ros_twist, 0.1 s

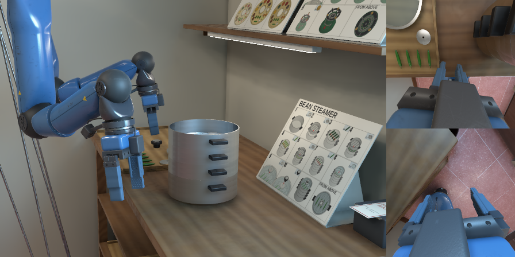R 251 -515 171, 9 -15 -98, -60 -80 7, 94. L 456 54 160, 15 -3 -99, -18 -98 0, 26. Base. Camera 39 -1585 559, 31 92 -23, 95 -32 1

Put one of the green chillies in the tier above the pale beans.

right_twist: {linear: {x: 0.000, y: 0.000, z: 0.000}, angular: {x: 0.00, y: 0.00, z: 0.00}}
right_gripper: {position: 0.094}
left_twist: {linear: {x: -0.019, y: 0.165, z: -0.154}, angular: {x: 0.00, y: -0.05, z: 0.51}}
left_gripper: {position: 0.026}
cmd_vel: {linear: {x: 0.000, y: 0.000}, angular: {z: 0.00}}
